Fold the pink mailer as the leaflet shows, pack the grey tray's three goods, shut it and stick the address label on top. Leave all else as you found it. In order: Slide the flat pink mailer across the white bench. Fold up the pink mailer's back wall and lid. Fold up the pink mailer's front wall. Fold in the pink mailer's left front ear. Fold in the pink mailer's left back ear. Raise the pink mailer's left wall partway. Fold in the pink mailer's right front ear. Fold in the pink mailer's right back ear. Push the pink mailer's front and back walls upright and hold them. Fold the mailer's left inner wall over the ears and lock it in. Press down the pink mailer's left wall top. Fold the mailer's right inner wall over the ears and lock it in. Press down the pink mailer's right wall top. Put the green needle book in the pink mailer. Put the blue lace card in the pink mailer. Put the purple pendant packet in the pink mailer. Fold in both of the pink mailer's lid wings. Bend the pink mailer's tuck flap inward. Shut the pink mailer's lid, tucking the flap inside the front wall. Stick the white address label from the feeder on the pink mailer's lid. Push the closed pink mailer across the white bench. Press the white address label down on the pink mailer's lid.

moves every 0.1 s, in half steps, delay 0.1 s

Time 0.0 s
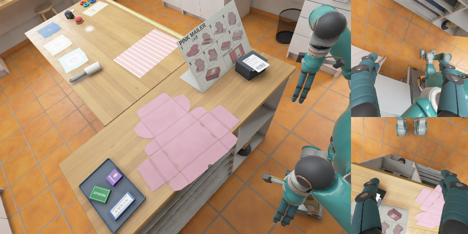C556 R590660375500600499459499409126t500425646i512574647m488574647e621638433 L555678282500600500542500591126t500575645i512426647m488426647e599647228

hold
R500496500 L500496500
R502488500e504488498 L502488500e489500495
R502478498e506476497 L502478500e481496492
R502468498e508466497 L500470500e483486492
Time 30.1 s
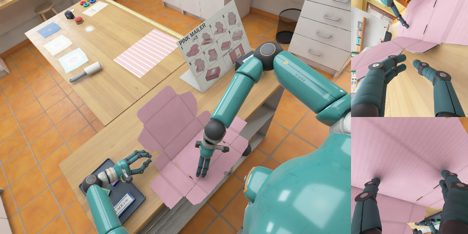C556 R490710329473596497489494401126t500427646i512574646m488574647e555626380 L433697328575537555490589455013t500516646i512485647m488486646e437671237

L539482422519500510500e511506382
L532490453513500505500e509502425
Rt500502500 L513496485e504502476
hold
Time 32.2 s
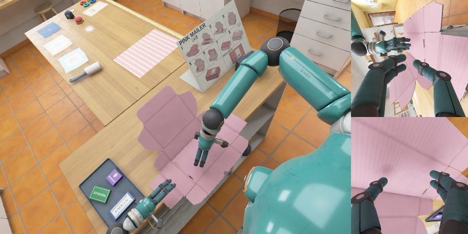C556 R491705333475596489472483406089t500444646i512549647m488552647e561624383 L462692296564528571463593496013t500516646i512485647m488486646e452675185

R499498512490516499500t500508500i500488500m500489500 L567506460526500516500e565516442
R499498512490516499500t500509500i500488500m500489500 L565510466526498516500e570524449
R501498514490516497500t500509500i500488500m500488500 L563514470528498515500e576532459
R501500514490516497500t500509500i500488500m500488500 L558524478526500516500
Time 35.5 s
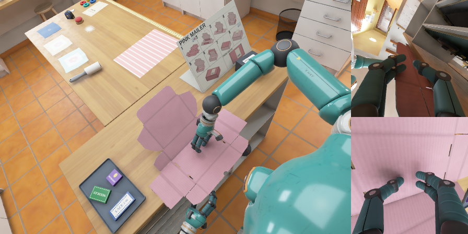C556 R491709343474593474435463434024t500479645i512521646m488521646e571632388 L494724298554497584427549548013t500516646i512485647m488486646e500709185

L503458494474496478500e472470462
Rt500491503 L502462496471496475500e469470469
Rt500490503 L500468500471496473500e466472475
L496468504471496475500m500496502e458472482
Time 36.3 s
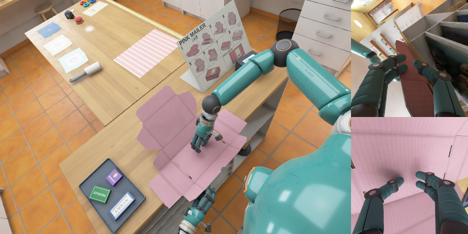C556 R490709343473593474435463434024t500479645i512521646m488521646e571632388 L495711298552513584448583519012t500516646i512485647m488489646e485698176

L489476513468496483500m500493502
L485476513467494487500m500492502
Rt500488503 L483478514463494491500
L483480516461494494500m500492502
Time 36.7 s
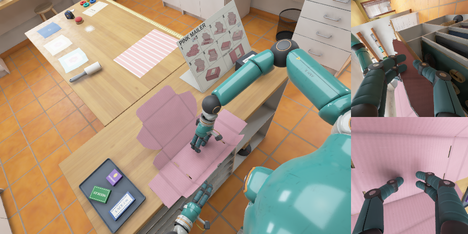C556 R490709343473593474435462434025t500479645i512521646m488521646e571632388 L493706299552526582459591497013t500516646i512485647m488487646e470688177

L481482516461496494500
Rt500488502 L480484518463496493500
Rt500487502 L480486520464500501500
L480488522467502513500
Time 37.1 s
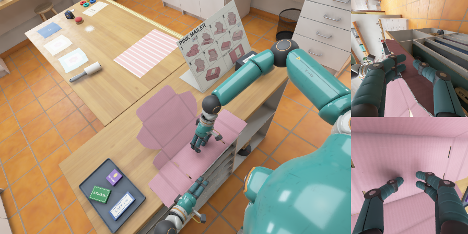C556 R490709343473593474435462434025t500478645i512521646m488521646e571632388 L490703302551545573464589470014t500516646i512485647m488485647e454677184

Rt500488503 L478488526470504521500
L479490530470504525500
Rt500489503 L479490536470504523500
L482490544474506521500i500501500m500496502
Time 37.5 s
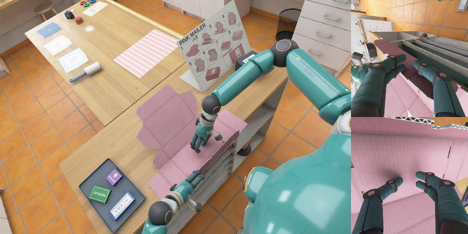C556 R490709343473593474435462434026t500477645i512521646m488521646e571632388 L487701306546566559453575453014t500516646i512485647m488484647e442671199

Rt500490503 L484492546476506518500
L486498545475504516500m500498501
L491502533479504512500m500499500
L494504517487502509500m500501499
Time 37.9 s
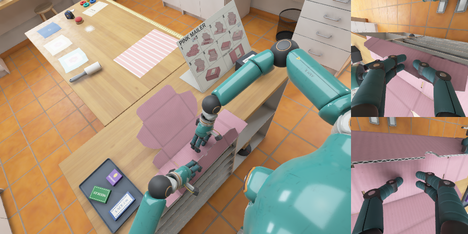C556 R490709343473593474435462434026t500478645i512521646m488521646e571632388 L484700313539581543443558442015t500516646i512486647m488482648e436669219

Rt500490503 L496504496m500503499
L498502476502500500500m500504499
L501502464506498497500
L504504461508498497500m500505499
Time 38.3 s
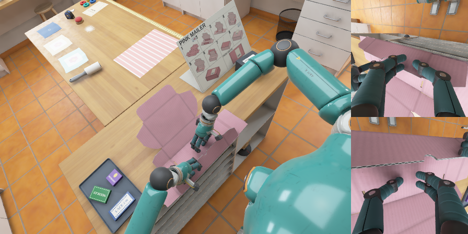C556 R490709343473593474435462434025t500478645i512521646m488521646e571632388 L484700313536585539441553440014t500515646i512486647m488482648e435667222

L509502467
L512500475500502498500m500504499
L512500479m500504498
L512500481498502496500
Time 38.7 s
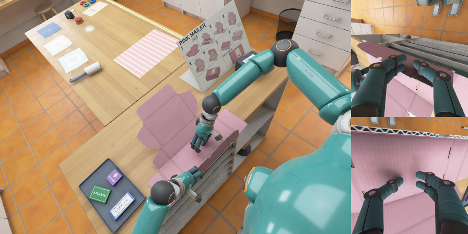C556 R490709343473593474435462434025t500478645i512521646m488521646e571632388 L486700305538583542442556441013t500516646i512486647m488484647e436666213

L512504475498502498500
L507508465
L502512458498500500500
Rt500490502 L502512454
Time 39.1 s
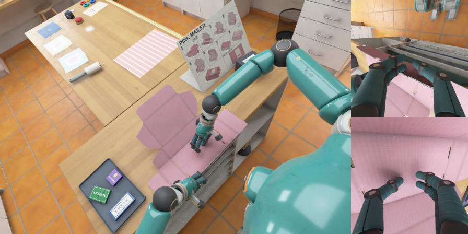C556 R490709343473593474435462434025t500478645i512521646m488521646e571632388 L489701300539583540442556441012t500516646i512486647m488487646e437665207

L498514452498502500500m500499501
L489516449496502498500m500498501
L479516448
L473516446500502498500
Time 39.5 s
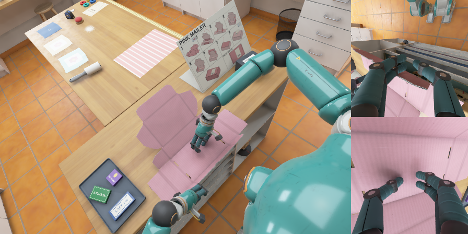C556 R490709343473593474435462434025t500478645i512521646m488521646e571632388 L488704289539583539441555441012t500516646i512486647m488487646e439659196

Rt500491503 L463514471
L449508517500498502500
L445502551500498504500
L448500563
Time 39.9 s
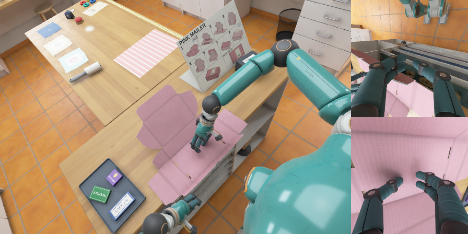C556 R490709343473593474435462434025t500478645i512521646m488521646e571632388 L480707284539583539442555441013t500516646i512486647m488486646e442652188

L460498566
L474496569498498502500
L495496571496498504500
L513496569495500507500
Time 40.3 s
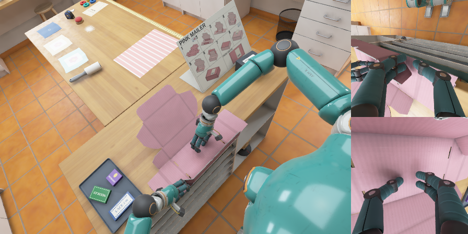C556 R490709343473593474435463434025t500478645i512521646m488521646e571632388 L471706298538584539441554441012t500516646i512486647m488486646e438661201

L528498562493500509500
L541502552491500509500i500499500
L548504540491498509500i500497500
L547504526493498509500
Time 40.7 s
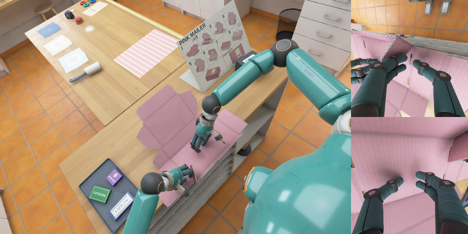C556 R490709343473593474435463434025t500479645i512521646m488521646e571632388 L476706311534588534438548438012t500516646i512488646m488486646e435667220

L541504512495500507500i500496501
L534504503
L522502498
L510502497
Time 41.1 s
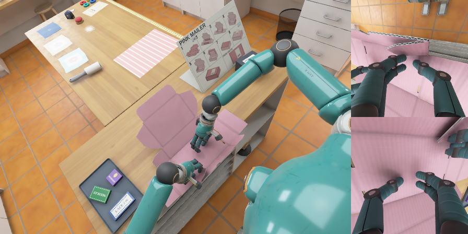C556 R490709343473593474435462434025t500479645i512521646m488521646e571632388 L485707314529591531436542436013t500516646i512485646m488486646e436669230

hold
hold
hold
L476500506502504498500
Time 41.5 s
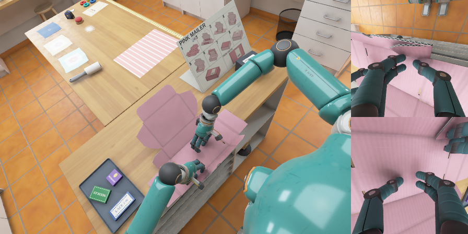C556 R490709343473593474435462434025t500479645i512521646m488521646e571632388 L486707314530590531436543436013t500516646i512484647m488486646e436670230

L451498509502508496500
L440494498504506496500
L442490485505502493500i500501500
L446490477507500493500
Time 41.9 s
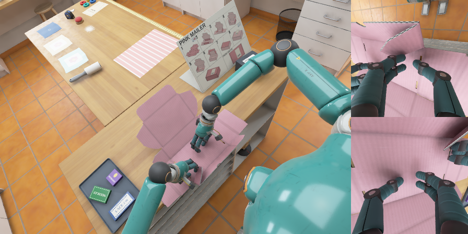C556 R490709343473593474435462434025t500479645i512521646m488521646e571632388 L478706314533589531435545439014t500516646i512484647m488486646e435668226

L442490477507500493500
L422492483505500493500
L403496493505500493500
L408500503504500496500
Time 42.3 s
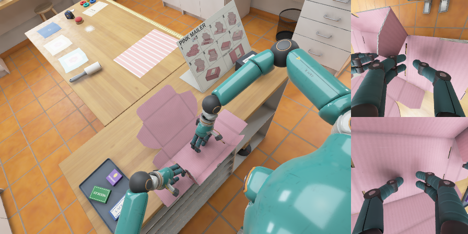C556 R490709343473593474435462434025t500479645i512521646m488521646e571632388 L465704310537586535437551441013t500516646i512485647m488486646e435664215

L424502507502500498500
L437502510502500498500
L435504514
L422508529
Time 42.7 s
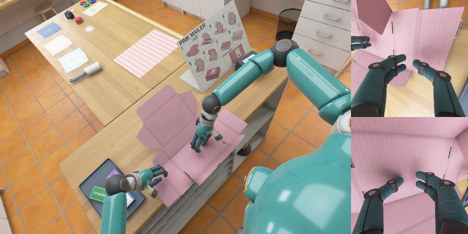C556 R490709343473593474435462434025t500479645i512521646m488521646e571632388 L447704311540584537439555443013t500516646i512485647m488486646e434663215

L412510548
L416512566
L431514577
L466510569
